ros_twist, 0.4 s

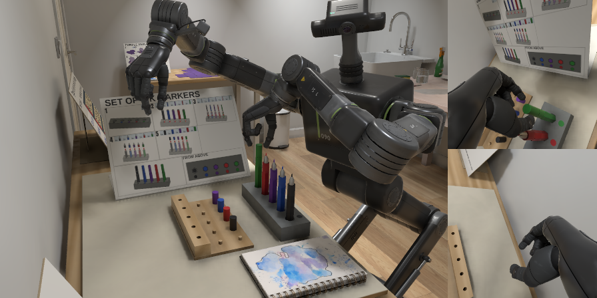R 649 -100 314, 0 0 -100, 89 45 0, 17, tips 15 25 124, 15 69 126, 6 44 74, -10 40 66, -21 39 60. L 375 -55 180, 0 -1 -100, -60 80 -1, 17, tips 15 -25 125, 15 -69 125, 6 -43 72, -10 -41 64, -21 -39 59. Base. Camera 1026 709 536, -54 -77 -35, -81 58 -2

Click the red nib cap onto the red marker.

right_twist: {linear: {x: -0.001, y: -0.001, z: 0.001}, angular: {x: 0.00, y: 0.00, z: 0.00}}
right_gripper: {position: 0.017}
right_thumb: {thumb_x: 0.000, thumb_y: 0.000, thumb_z: 0.000}
right_index: {index_x: 0.000, index_y: 0.000, index_z: 0.000}
right_middle: {middle_x: 0.000, middle_y: 0.000, middle_z: 0.000}
right_ring: {ring_x: 0.000, ring_y: 0.000, ring_z: 0.000}
right_little: {little_x: 0.000, little_y: 0.000, little_z: 0.000}
left_twist: {linear: {x: 0.127, y: 0.047, z: -0.012}, angular: {x: 0.01, y: 0.00, z: -0.39}}
left_gripper: {position: 0.017}
left_thumb: {thumb_x: 0.000, thumb_y: 0.000, thumb_z: 0.000}
left_index: {index_x: 0.000, index_y: 0.000, index_z: 0.000}
left_middle: {middle_x: 0.000, middle_y: -0.001, middle_z: 0.004}
left_ring: {ring_x: 0.000, ring_y: 0.000, ring_z: 0.004}
left_little: {little_x: 0.000, little_y: 0.000, little_z: 0.000}
cmd_vel: {linear: {x: 0.000, y: 0.000}, angular: {z: 0.000}}
